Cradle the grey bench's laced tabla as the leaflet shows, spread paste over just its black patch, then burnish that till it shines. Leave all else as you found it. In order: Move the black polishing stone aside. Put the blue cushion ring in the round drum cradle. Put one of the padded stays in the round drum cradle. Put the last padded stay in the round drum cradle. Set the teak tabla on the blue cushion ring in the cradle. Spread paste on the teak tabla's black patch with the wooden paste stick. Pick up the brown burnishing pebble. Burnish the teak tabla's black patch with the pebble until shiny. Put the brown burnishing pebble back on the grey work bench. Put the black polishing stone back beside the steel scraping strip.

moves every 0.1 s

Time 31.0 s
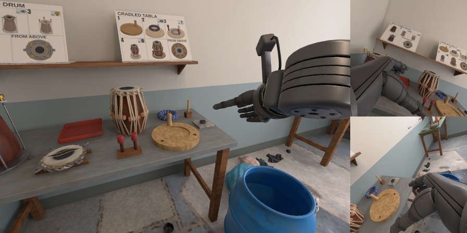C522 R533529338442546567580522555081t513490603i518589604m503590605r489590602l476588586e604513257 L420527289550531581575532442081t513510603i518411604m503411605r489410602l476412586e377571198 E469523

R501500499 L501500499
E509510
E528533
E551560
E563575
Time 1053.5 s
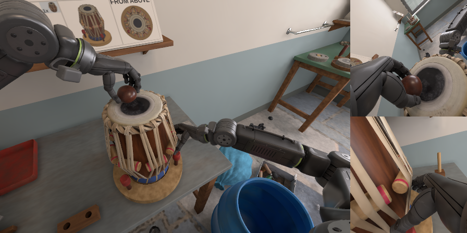C542 R494609336424557469462499592081t513489603i518589604m503590605r490590602l476588585e603586293 L468553331510599511430515430042t511490604i517436605m503434605r489439602l477439592e391544273 E486543

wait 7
Lt504466491
hold
hold
hold
hold
hold
hold
L495502495
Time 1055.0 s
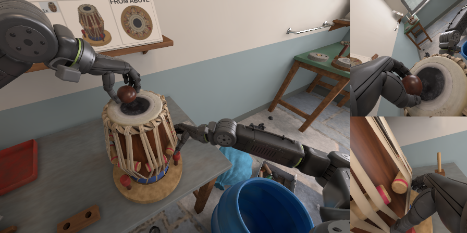C542 R494609336424557469462499592081t513489603i518589604m503590605r490590602l476588585e603586293 L468553331510599510430514430042t512490604i518436605m503434605r489439602l477439592e391544273 E486543

L483502483
L479502479
L496502497
L518502518499500501500
L530502529
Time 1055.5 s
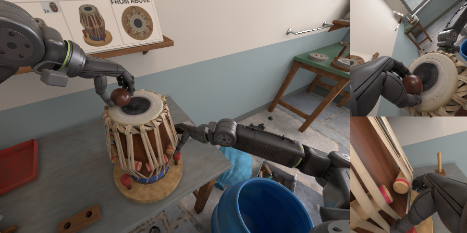C542 R494609336424557469462499593081t513489603i518589604m503590605r490590602l476588585e603586293 L466553330510599510430514430042t513490605i518436605m503434605r489440602l477439592e390544272 E486543

L523502521
L497502495
L477502476
L475502474
L488502488
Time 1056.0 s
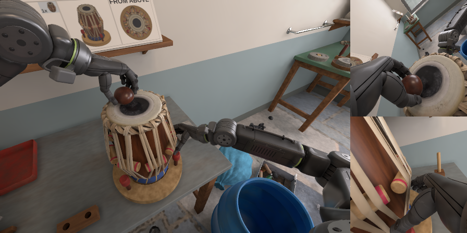C542 R494609336424557469462499592081t513489603i518589604m503590605r490590602l476588585e603586293 L466553329510599510430514430042t513490605i518436605m503434605r489440602l477439592e389545271 E486543

L513502513
L527502527
L520502519
L499502498
L475502474
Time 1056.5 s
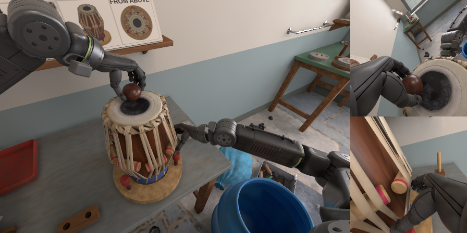C542 R494609336424557469462500592081t513489603i518589604m503590605r490590602l476588585e602586292 L471553334509599509430513430042t513490605i518436605m503434605r489440602l477439592e393544276 E486543

L467502467
L485502485
L512501511
L534502532499500500500
L534502532
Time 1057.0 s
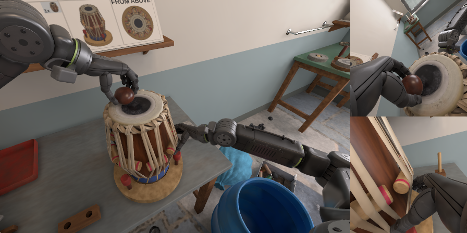C542 R494609336424557469462499593081t513489603i518589604m503590605r490590602l476588585e603586293 L467553330510599510430514430042t513490605i518436605m503434605r490440602l477439592e392545275 E486543

L507502505
L480502478
L466502466
L474502475
L502501502t501465491r501505499
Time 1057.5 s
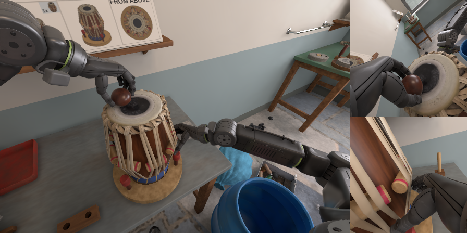C542 R494609336424557469462499592081t513489603i518589604m503590605r490590602l476588585e603586293 L465553328510599510430514430042t513490605i518436605m503434605r489440602l477440592e388546271 E486543

L524502523
L528502526
L514502512
L488502487
L473502472
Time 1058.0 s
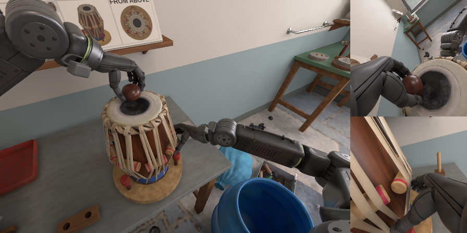C542 R494609336424557469462499592081t513489603i518589604m503590605r490590602l476588585e602586292 L470553333510599509430513430042t513490605i518436605m503434605r490440602l477439592e393546276 E486543

L478502478
L496501496
L521502520
L531502529
L517502516
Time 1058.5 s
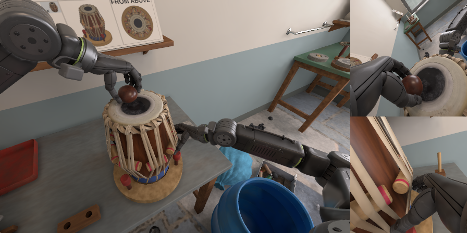C542 R494609336424557469462499593081t513489603i518589604m503590605r490590602l476588585e603586293 L470553333510599509430513430042t513490605i518436605m503435605r490440602l477439592e394546277 E486543

L493502492
L469502469
L465502465
L487502487
L512502511
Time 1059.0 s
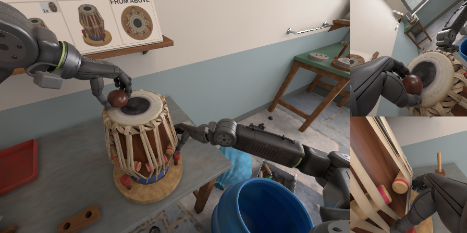C542 R494609336424557469462499592081t513489603i518589604m503590605r490590602l476588585e603586293 L464553327510599510430514430042t513490605i518436605m503434605r490440602l477440592e388548270 E486543

L520502518t500465490
hold
hold
hold
hold
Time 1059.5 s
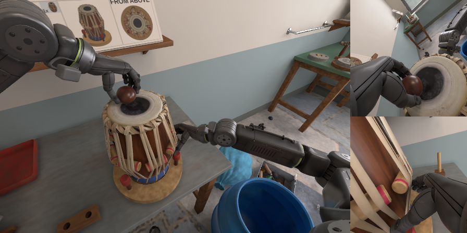C542 R494609336424557469462499592081t513489603i518589604m503590605r490590602l476588585e603586293 L468553331510599509430513430042t512490605i518437605m503434605r490440602l477439592e392547275 E486543

hold
hold
hold
hold
Lt503465491
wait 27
L502502501
L513502513
L525502524501500499500
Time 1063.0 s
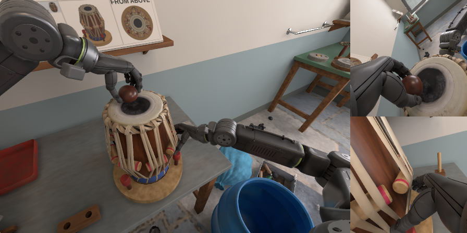C542 R494609336424557469462499593081t513489603i518589604m503590605r490590602l476588585e603586293 L470553333510599509430513430042t513491605i518437605m503435605r490440602l477440592e393547276 E486543

L512502511
L487502486
L468502467
L465502465t503465490r501505498
L488502489
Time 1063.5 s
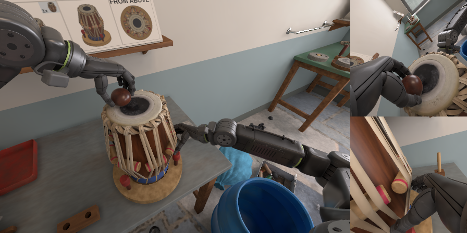C542 R494609336424557469462499592081t513489603i518589604m503590605r490590602l476588585e603586293 L465553327510599511430515430042t513490605i518436605m503434605r490440602l477440592e389548272 E486543

L516502516
L531502530
L528502525
L503502501r501503499
L478502477
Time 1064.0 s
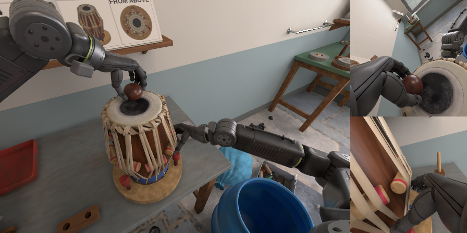C542 R494609336424557469462500592081t513489603i518589604m503590605r490590602l476588585e602586292 L471553333510599510430514430042t514490605i518436605m503434605r490440602l477439592e395547278 E486543

L471502471
hold
L505502504t501466491
L526502525
L527502525
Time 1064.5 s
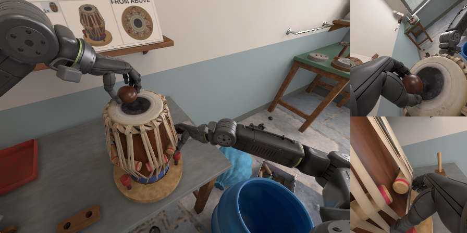C542 R494609336424557469462499593081t513489603i518589604m503590605r490590602l476588585e603586293 L470553333510599510430514430042t514490605i518436605m503434605r490439602l477439592e392549276 E486543

L513502511
L487502486
L469502469
L474502475
L493502493
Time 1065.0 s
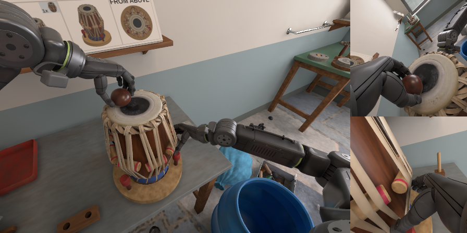C542 R494609336424557469462499592081t513489603i518589604m503590605r490590602l476588585e603586293 L465553328511599511430515430042t513490605i518436605m503434605r490439602l477440592e389549272 E486543

L519502518
L534502533
L524502522
L500502498
L474502473
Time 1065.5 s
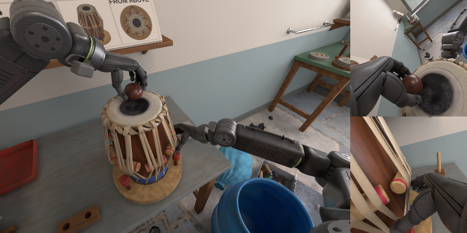C542 R494609336424557469462500592081t513489603i518589604m503590605r490590602l476588585e602586292 L471553333510599510430514430042t513490605i518436605m503434605r490439602l477439592e395548278 E486543

L461502461
L477502478
L505502505t500466490r500503500
L532502531
L543502540
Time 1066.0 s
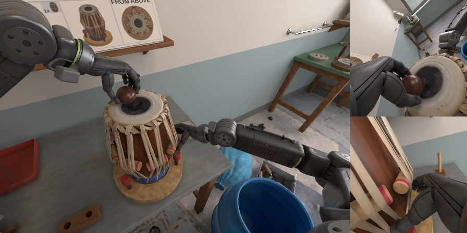C542 R494609336424557469462499593081t513489603i518589604m503590605r490590602l476588585e603586293 L470553333510599510430514430042t512490605i518436605m503434605r490439602l477440592e392550276 E486543

L521502519
L489502487
L465502464t504465490r501504499
L459502459
L483501484
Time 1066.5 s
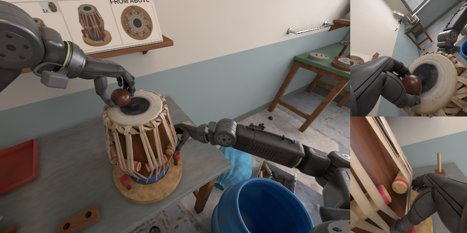C542 R494609336424557469462499592081t513489603i518589604m503590605r490590602l476588585e603586293 L464553327511599511430515430042t512489604i518436605m503433605r490438602l477440592e390551273 E486543

L514502514
L534502533
L536502534
L512502509
L483502482
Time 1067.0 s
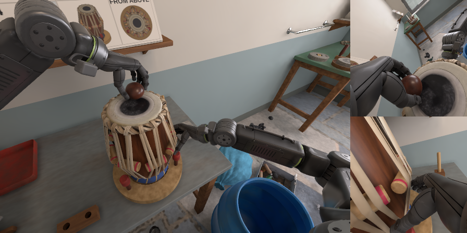C542 R494609336424557469462499592081t513489603i518589604m503590605r490590602l476588585e602586292 L472553335510599510430514430042t512489604i518436605m503434605r490439602l477440592e397550280 E486543

L468502467
L468502468
L493502492
L520502519
L532502531
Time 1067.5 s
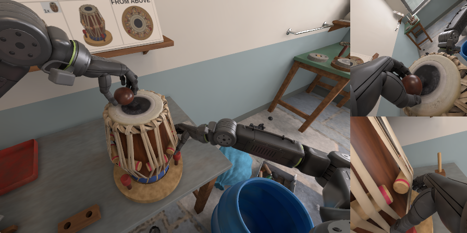C542 R494609336424557469462499593081t513489603i518589604m503590605r490590602l476588585e603586293 L469553331511599510430515430042t512490604i518436605m503434605r490439602l477440592e392551275 E486543

L528502526
L507502505
L487502486
L482502482t503466491m501511497
L487502487
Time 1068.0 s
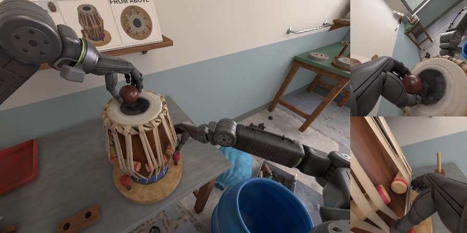C542 R494609336424557469462499592081t513489603i518589604m503590605r490590602l476588585e603586292 L470553332510599511430515430042t512489604i518436605m503434605r490439602l477440592e394551277 E486543

L494502494
hold
hold
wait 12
L497502497t504466491
L484502484
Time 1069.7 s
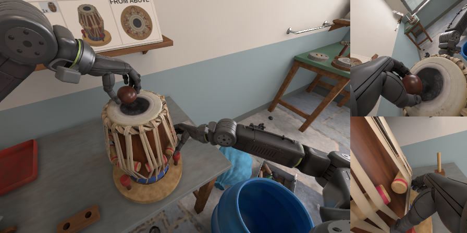C542 R494609336424557469462499592081t513489603i518589604m503590605r490590602l476588585e603586293 L468553331510599510430515430042t513489604i518436605m504433605r490439602l477440592e393551276 E486543

L471502472499500501500
L484502485
L511502511
L535502534
L543502541
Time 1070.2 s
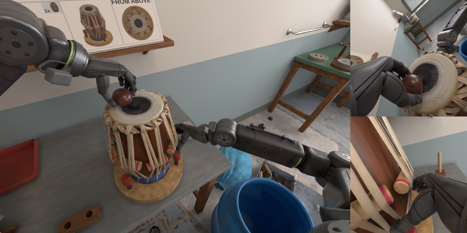C542 R494609336424557469462499593081t513489603i518589604m503590605r490590602l476588585e603586293 L468553331510599509430514430042t515490605i518436605m504434605r490440602l477440592e394551277 E486543

L519503517
L487502485t500466491
L464502463
L459502460
L484502485
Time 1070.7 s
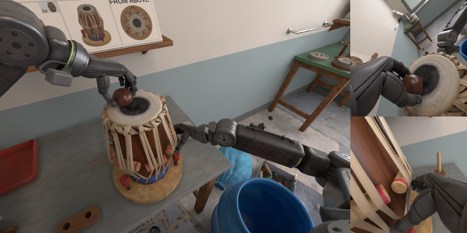C542 R494609336424557469462499592081t513489603i518589604m503590605r490590602l476588585e603586293 L465553327510599510430514430042t514489605i518436605m504434605r490439602l477440592e390552273 E486543

L515502515
L535502534
L537503535
L513502510
L483502481
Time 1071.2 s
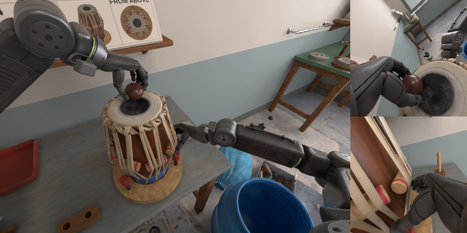C542 R494609336424557469462499593081t513489603i518589604m503590605r490590602l476588585e603586292 L472553335509599509430513430042t514490605i518436605m504434605r490440602l477440592e398551281 E486543

L466502465
L465502465
L490501490
L518502518
L534502533
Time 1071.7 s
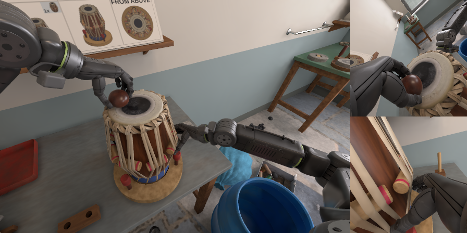C542 R494609336424557469462499593081t513489603i518589604m503590605r490590602l476588585e603586293 L466553328510599510430514430042t513490605i518436605m504434605r490439602l477440592e392553275 E486543

L533502531
L508502506
L481502480
L467502467
L469502469
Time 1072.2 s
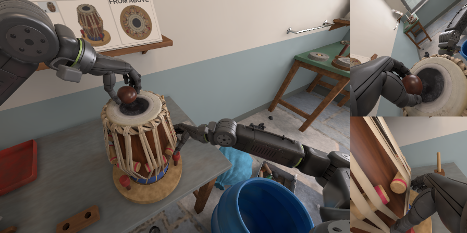C542 R494609336424557469462499592081t513489603i518589604m503590605r490590602l476588585e603586292 L467553329509599510430514430042t513490605i518436605m504434605r490439602l477440592e392553276 E486543

L493502493
L520501519
L533502531
L530502528
L505502503
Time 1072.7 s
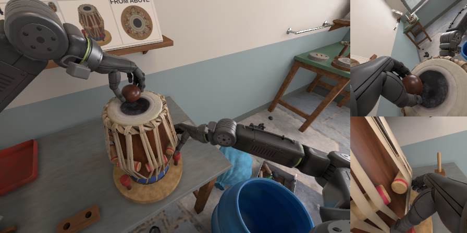C542 R494609336424557469462500593081t513489603i518589604m503590605r490590602l476588585e603586292 L472553334509599509430513430042t513490605i518436605m504434605r490439602l477440592e397552280 E486543

L478502477
L467502467
L471502471
L496501496
L521502521
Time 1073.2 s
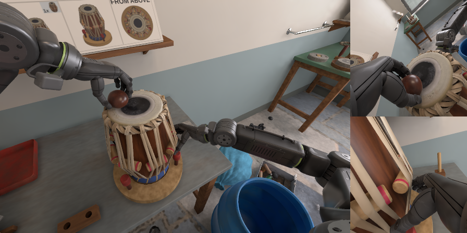C542 R494609336424557469462499592081t513489603i518589604m503590605r490590602l476588585e603586293 L464553326510599510430514430042t513490605i518436605m504434605r490439602l477440592e391554274 E486543

L533502531
L528503526
L503502501t501466490r500503500
L478502477
L467502468
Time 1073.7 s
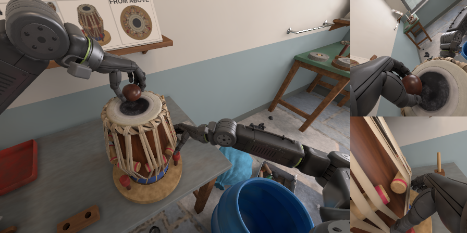C542 R494609336424557469462499592081t513489603i518589604m503590605r490590602l476588585e602586292 L470553332509599509430513430042t512489605i518436605m504434605r490439602l477440592e395553278 E486543

L472502472
L497502496
L522502521
L532502531
L527502526
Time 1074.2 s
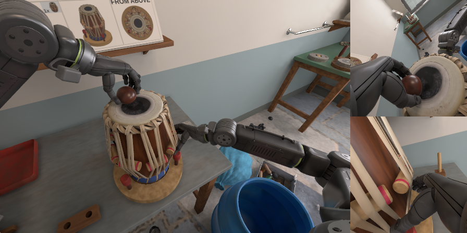C542 R494609336424557469462499593081t513489603i518589604m503590605r490590602l476588585e603586293 L468553331510599509430514430042t512490604i518436605m504434605r490439602l477440592e396554279 E486543

L502502501
L478502477
L467502467
L472502472
L495502495
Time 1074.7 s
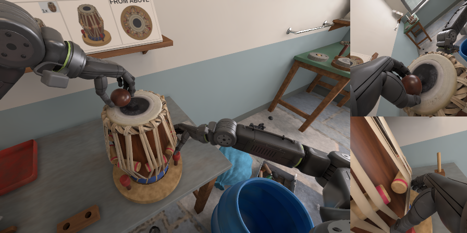C542 R494609336424557469462499592081t513489603i518589604m503590605r490590602l476588585e603586293 L465553327510599510430514430042t512490604i518436605m504434605r490438602l477440592e391555274 E486543

L518502517
L524502522
L517502515t504466491r501504499
hold
hold
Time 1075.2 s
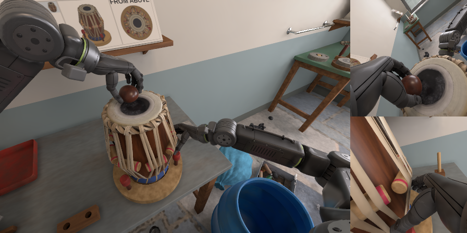C542 R494609336424557469462499592081t513489603i518589604m503590605r490590602l476588585e603586293 L470553332509599509430513430042t513490604i518437605m504434605r490439602l477440592e396554279 E486543

hold
hold
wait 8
L501500500e497497498
Lt501473495i499515497m500508499r500502500e498495499
Lt500491499i499505499m500503499r500501500
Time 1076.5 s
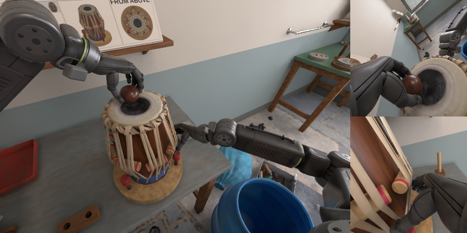C542 R494609336424557469462499592081t513489603i518589604m503590605r490590602l476588585e603586293 L470553332510599509430513430042t513490604i518437605m504434605r490439602l477440592e396553279 E486543

L500500499t500501500i500499500m500499500r500499500l500499500
Lt500501500m500498500r500498500l500498500
Lt500501500i500498500m500498500r500497500l500497500
Lt500501500i500498500m500497500r500497500l500497500
Lt500505499i500494500m500494500r500493500l500493500
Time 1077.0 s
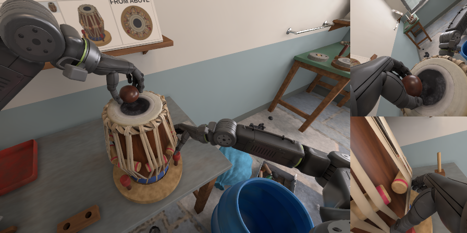C542 R494609336424557469462499592081t513489603i518589604m503590605r490590602l476588585e603586292 L470553332509599509430513430048t513493604i518434605m503432605r490436602l477437592e396553279 E486543

Li500493500m500494500r500490500l500490500
Lt500502500m500497500
Lt500499500
hold
Lt500498500
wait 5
L499500498
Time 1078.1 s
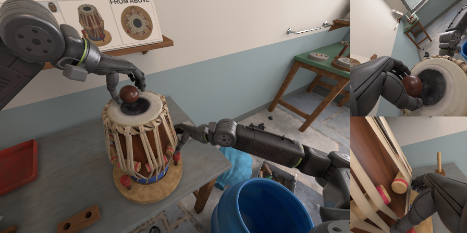C542 R494609336424557469462499592081t513489603i518589604m503590605r490590602l476588585e603586292 L470553332509599509430513430055t513495604i518427605m503427605r490427602l477427592e396553279 E486543

hold
hold
L500500499
hold
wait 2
L499498499e499496498
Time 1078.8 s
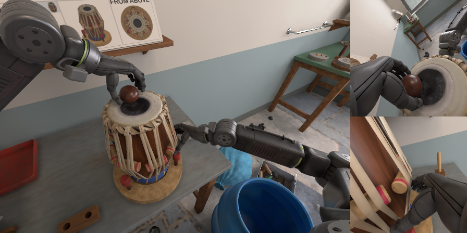C542 R494609336424557469462499592081t513489603i518589604m503590605r490590602l476588585e603586292 L470554332509599509430513430055t513495604i518427605m503427605r490427602l477427592e395553278 E486543

L499497498e497492497
hold
L499498498
hold
hold
hold
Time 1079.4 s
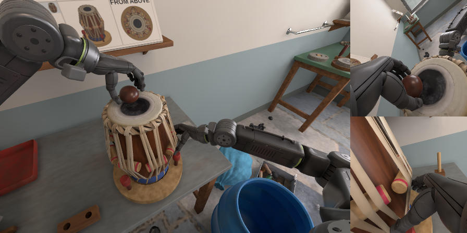C542 R494609336424557469462499592081t513489603i518589604m503590605r490590602l476588585e603586292 L470553332509599509430513430055t513495604i518427605m503427605r490427602l477427592e395551278 E486543

Lt500493500i500506500m500505500r500505500l500505500
hold
Lr500505500l500505500
Lt500499500i500505500m500505500r500505500l500505500
Li500505500m500500501r500505500l500505500
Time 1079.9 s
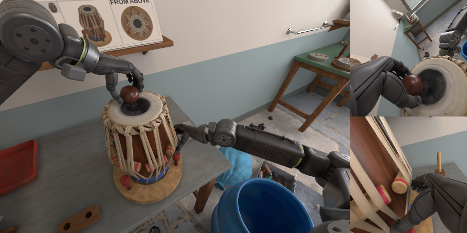C542 R494609336424557469462499592081t513489603i518589604m503590605r490590602l476588585e603586292 L470553332510599509430513430046t513491604i518433605m503432605r490433602l477434592e395551278 E486543

Lt500488499i499505500m500502500r500505500l500502500
Lt501474496i499510499m500504499
Lt503465491i499515497m500508498
Li500517496m500509498r500504499
Lt502467490i500520495m500512497r500505499l500502500
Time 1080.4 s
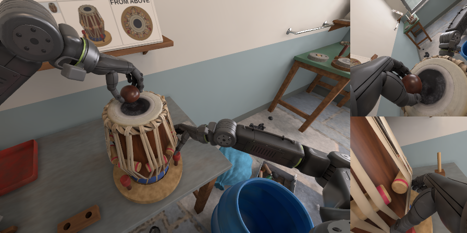C542 R494609336424557469462499592081t513489603i518589604m503590605r490590602l476588585e603586292 L470553332509599509430513430042t514487604i518433605m503431605r490436602l477435592e395551278 E486543

hold
Li499520496
Lm501511498
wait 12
L500501499501500499500
L500502499
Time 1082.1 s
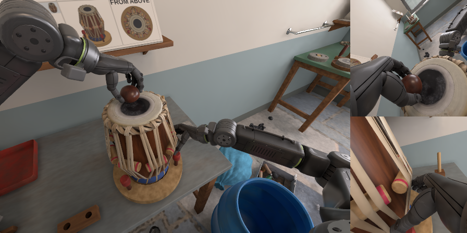C542 R494609336424557469462499592081t513489603i518589604m503590605r490590602l476588585e603586292 L470553332510599510430514430042t514487605i518434605m503432605r489437602l477437592e395551278 E486543

hold
L499502499
L488502487
L473502472t500468490
L477502476
